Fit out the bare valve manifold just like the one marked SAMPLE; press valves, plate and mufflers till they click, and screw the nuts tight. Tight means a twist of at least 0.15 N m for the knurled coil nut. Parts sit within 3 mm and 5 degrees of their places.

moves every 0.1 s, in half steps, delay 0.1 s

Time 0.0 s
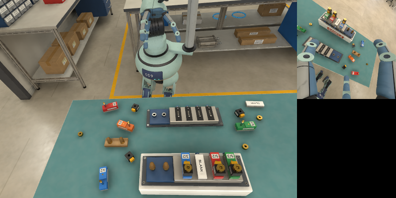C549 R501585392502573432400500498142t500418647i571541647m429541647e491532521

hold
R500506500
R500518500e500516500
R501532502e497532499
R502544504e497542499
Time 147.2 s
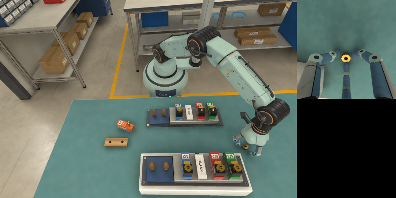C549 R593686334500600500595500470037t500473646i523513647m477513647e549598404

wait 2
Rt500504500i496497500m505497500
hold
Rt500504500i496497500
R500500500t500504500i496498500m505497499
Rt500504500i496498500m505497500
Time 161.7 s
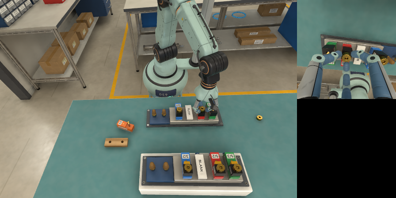C549 R550662371500600500402500520029t500478647i519511647m480511646e518562444

R500500500500384500500
R500500500500380500500
R500500500500382500500
R500500500500382500500
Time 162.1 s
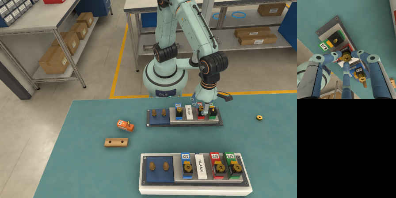C549 R550662371500600500416500445029t500477647i519511647m480511646e518563444

R500500500500384500500
R500500500500382500500
R500500500500382500500
R500500500500382500500
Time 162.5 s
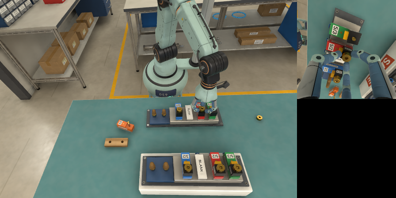C549 R550662371500600500500500400029t500477647i519511647m480511646e519563443

R500500500498380501500
R500500500498380501500
R500500500500380500500
R499500498500380500500
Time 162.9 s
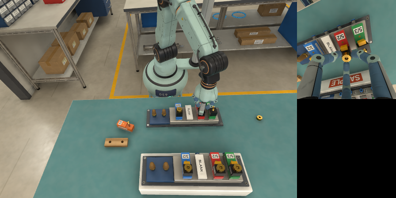C549 R550662371500600500579500438029t500477647i519511647m480511646e518562444

R499500498500382500500
R500500500499380503500
R501500502498382501500
R501500502500382500500
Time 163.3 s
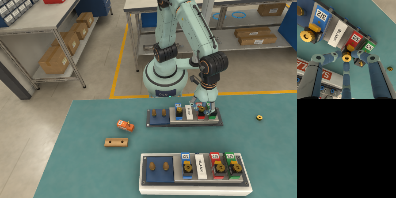C549 R550662371500600500598500522029t500477647i519511647m480511646e518562444

R500500500500380500500
R501500497500382500500
R500500500500386500500t500505500i495497500m504498500
R500500500498416501500
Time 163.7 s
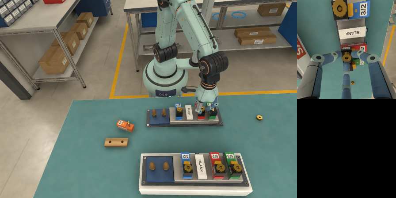C549 R550662371500600500554500584029t500477647i519511647m480511646e519563443

R500500500498450501500t500505500i495497500m504498500
R500500500500490500500t500501500i499499499m504498500
R500500500500528500500t500503498i495496497m504498498
R500500500500570500500t500507497i490493495m508496496
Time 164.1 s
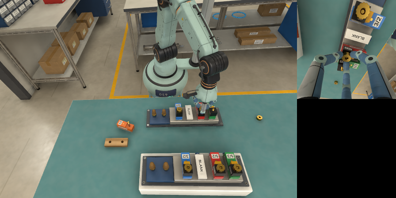C549 R550662371500600500530500595022t500481647i517510647m483509647e519563443

R500500500500602500500t500508496i489493494m509495495
R500500500500614500500t500507497i489495495m508494496
R500500500500618500500t500508497i488495494m508493495
R500500500500618500500t500509496i487495493m509492494
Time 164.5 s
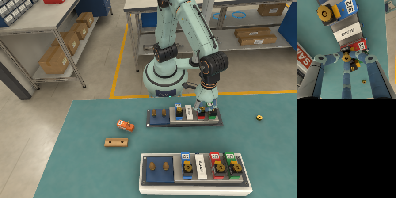C549 R550662371500600500587500549020t500482646i516508647m485510646e519563443

R500500500502620499500i486494493m510492494
R500498500501620497500
R500498500500618500500
R500498500500618500500i487495494
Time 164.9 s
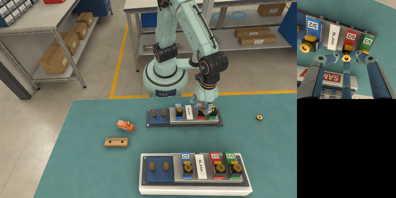C549 R550662371500600500593500463019t500482646i515508646m485509646e519563443

R500498500500622500500
R500498500500622500500
R500498500500620500500
R500498500499620498500
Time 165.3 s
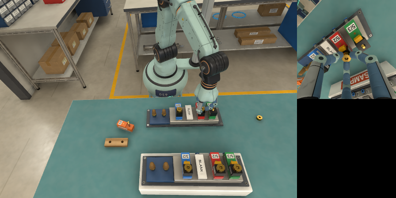C549 R550662371499600500529500404019t500482646i515509646m485509646e519563443

R500498500499620498500
R500498500500620500500
R500498500500620500500
R500498500500620500500i486495494m510491494
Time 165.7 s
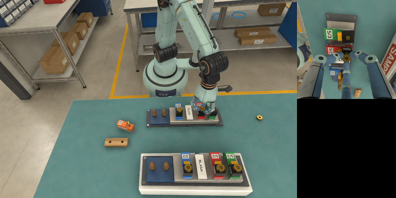C549 R550662371500600500434500425019t500482646i515509646m485509646e519563443

R500498500500618500500
R500498500500620500500
R500498500499618498500
R500498500499618498500
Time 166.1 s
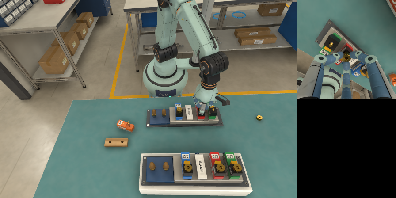C549 R550662371500600500400500493019t500482646i515509647m484509646e519563443

R500498500500614500500t500507497i490496495m508494495
R500498500500588500500t500502499i497498499m503498499
R500498500500548500500t500499500i501501500m499500500
R500498500500508500500t500497500i503502500m497501500
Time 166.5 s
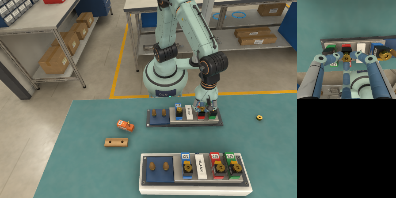C549 R550662371500600500422500563021t500481646i516509647m483510646e519563443

R500500500500472500500t500497500
R501500502500432500500
R500500500500400500500i502501500
R500500500500386500500t500499500m500501500
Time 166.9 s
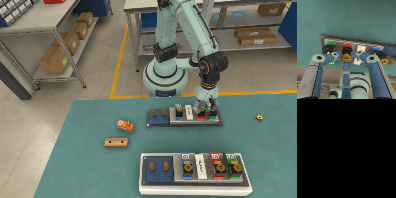C549 R550662371500600500405500532026t500479646i518511647m481510646e518563444

R500500500500382500500
R500500500500382500500
R500500500500380500500
R500500500500382500500
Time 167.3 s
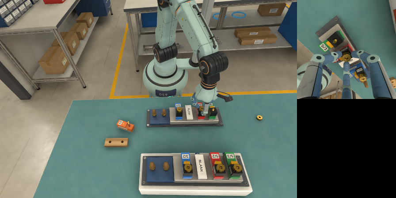C549 R550662371500600500422500438028t500478646i519512647m481511646e519563443

R500500500498384501500
R500500500498382501500
R500500500500382500500
R500500500500384500500
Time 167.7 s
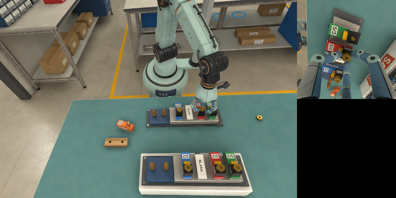C549 R550662371500600500488500401028t500478646i519512647m481511646e519563444

R500500500500384500500
R500500500501382502500
R500500500501382502500
R500500500500384500500
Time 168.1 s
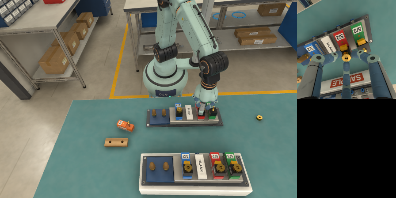C549 R550662371500600500576500435028t500478646i519512647m481511646e519563443

R500500500500384500500
R500500500500382500500
R500500500500384500500
R500500500498382501500
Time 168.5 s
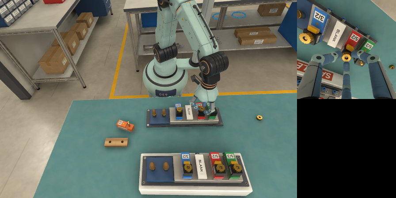C549 R550662371500600500599500517028t500478646i519512647m481511646e519563443

R500500500498382501500
R500500500500384500500
R500500500500382500500
R500500500500384500500
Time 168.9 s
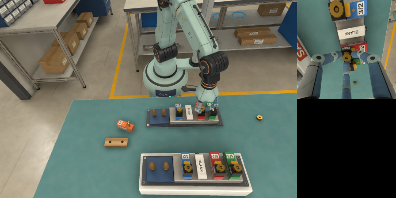C549 R550662371500600500549500587028t500478646i519512647m481511646e519563443

R500500500500388500500t500504500i495497499m504498500
R500500500500416500500
R498500501500446500500t500504500i496497500
R500500500500476500500i501499500m499500500
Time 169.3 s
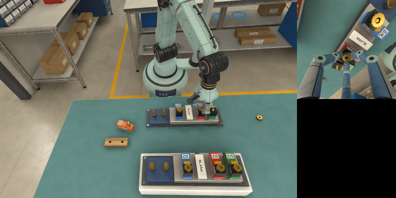C549 R550662371500600500487500599022t500481647i516511647m483510647e519563443

Rt500503499i496496498m505498498
Rt500506497i491494495m509495495
R500500500500500500500t500505497i492495496m508495496
R500500500t500505497i491495495m508495496
R500500500500502500500t500507497i489495495m510494496
R500500500500516500500t500512495i484492491m515491492
